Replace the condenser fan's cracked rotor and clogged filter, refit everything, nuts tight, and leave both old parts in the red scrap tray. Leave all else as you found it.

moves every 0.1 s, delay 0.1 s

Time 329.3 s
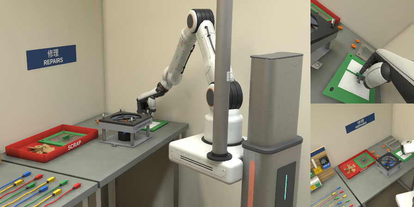C513 R484650773496600503414495550000t522553677i522583678m509562606r486557594l470555584e545517687

Rt500501499i500499500
Rt500505498i501493498m500500498r500500499l500500499
Rt501510496i502487496m500499495r500500496l500500496
R501498499t501514495i502485495l501501496
R501494499m500500495r500500496l501501496
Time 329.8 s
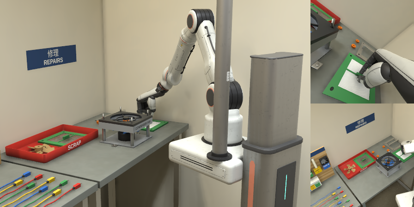C513 R484650773496600503414495550000t522555676i523581678m509561602r486557590l470556581e545517687

R501489500t501514495m500500495r500500496l501501496
R501480500r500500496
R500471499m500500496r500501496l500501497
R500460499m500500496r500501496l500501497
R500451498
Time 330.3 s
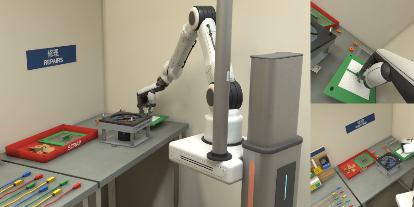C513 R484638773495600503414494550000t522555676i523581678m509562596r486557584l470558576e548513681

R500446497m500500496r499501496l500501497
R499445494m500500496
R497447489
R494449482m500501497r500502499l500501499
R490456471
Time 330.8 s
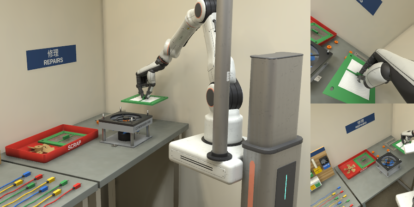C513 R483610768495600504414494551000t522555676i523581678m509562591r486558581l469559573e553505666

R486466461
R484480454m500501499r499502499
R483493451
R482503448
R482510449
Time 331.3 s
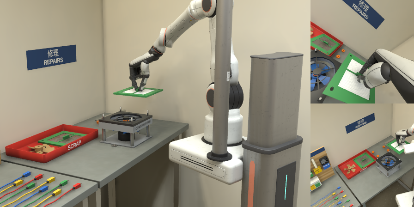C513 R475601747496600504414494551000t522555676i523581678m509564589r485561580l469560572e557500651

R483515451
R484517452
R484516453
R485515456
R488512464
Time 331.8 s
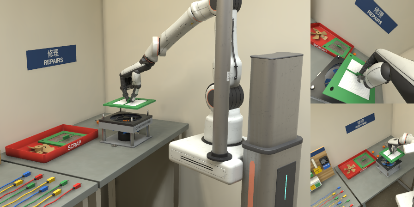C513 R465610718496600504414495550000t522555676i523581678m509564589r485561580l469560572e563499638

R491509473
R495504486
hold
R501498500
R501498500499500501500
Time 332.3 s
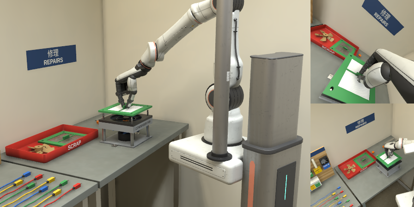C513 R463613711496600503414495550000t522555676i523581678m509564589r485561580l469560572e564499637

hold
hold
R501500501
R501501501
R501502500
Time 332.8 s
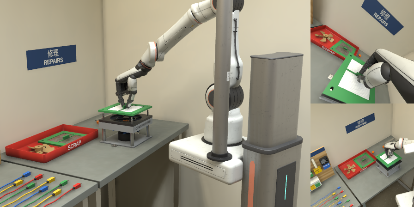C513 R463613711495600503414495550000t522555676i523581678m509564589r485561580l469560572e564499637

R502503500
R501504500
R501504500
R501503500
R501503500
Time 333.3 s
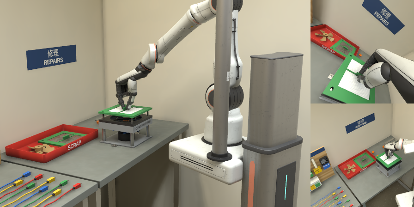C513 R463616711495600503414495550000t522555676i523581678m509564589r485561580l469560572e563499638

R501502500
R501502499
R501501500
hold
hold
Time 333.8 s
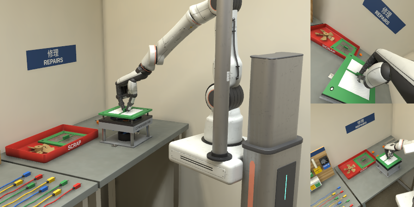C513 R463617711495600503414495550000t522555676i523581678m509564589r485561580l469560572e562499639

hold
R501504500
R501509500t502513496
R501511500
R501509500
R501507500
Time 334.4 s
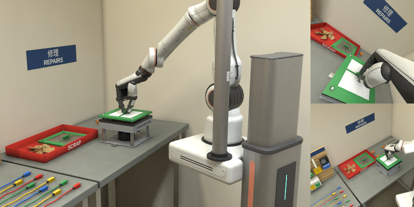C513 R463621711495600503414495550000t522555676i523581678m509564589r485561580l469560572e560499641

R501505499
R501502500
hold
hold
hold
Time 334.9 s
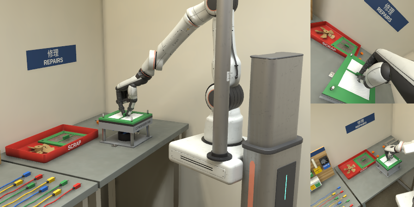C513 R463623711495600503414495550000t522555676i523581678m509564589r485561580l469560572e559499641

Rt501506498i501493498
R501499499t500499500i500499500
Ri500501500
Rt500499500i500502500
Rt500498500i500502500
R500499500t500497500i499503500
R500498500t500489500i499508500m500498506r500499502l501497503
R500496500t500483500i499514500m500499505r500497509l500498504
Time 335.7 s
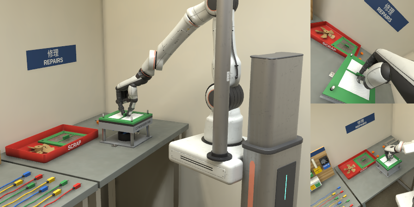C513 R463623711495600503414495550001t521552676i523584678m509564589r485561580l469560572e559499641

R501487501t500484500i499514500m500498511r500499507l501497508
R500479504i500508500m499500506r500499504l501500505
R499478513i500503500m499501506r500500503l501500503
R497483524500500499500m500500503r500500503l500500502
R494491536m500500503r500500503l500500502
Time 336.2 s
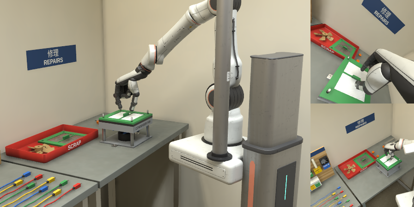C513 R462615714495600503414494550025t521534676i522599678m509562600r486558588l469557580e561499640

R492499545499500499500m500500503r500500503l500500502
R491506548m500500503r500500503l501500502
R491509548m500500503
R491511547501501500500r500499502l501499501
R491513547501501500500l501499501
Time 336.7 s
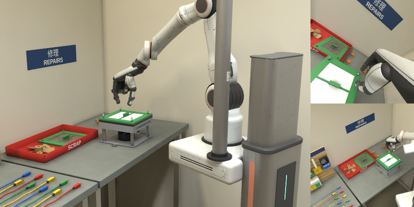C513 R457616740497600501414497550026t521533676i522599678m509562605r486558593l469556583e547503659

R491515547
R492516546501500500500
R492516546
R491516546501501500500
R491515545
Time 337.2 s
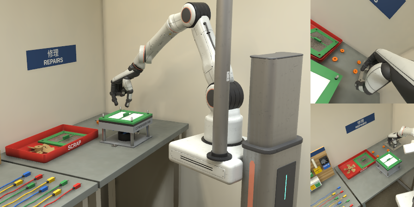C513 R452626765499600500414499550026t521533676i522599678m509562605r486557594l470555584e536515679

R491515545
R491516546
R491517546501501500500
R491516544
R492514541
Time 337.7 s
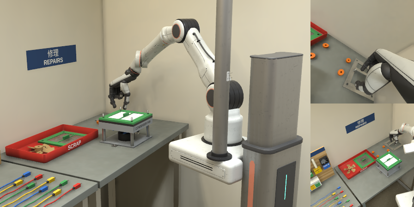C513 R447635790501600499414501551026t521533676i522599678m509562605r486557594l470555584e528534697

R493511534501500501500
R495508524
R497503512
hold
hold
